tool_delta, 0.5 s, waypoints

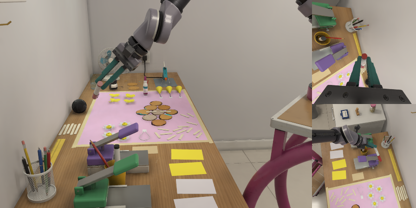R -170 246 856, -71 70 5, -67 -70 26, 15. Camera 562, 0 35 94, 100 1 0

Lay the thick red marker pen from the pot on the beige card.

R407418486502500431485
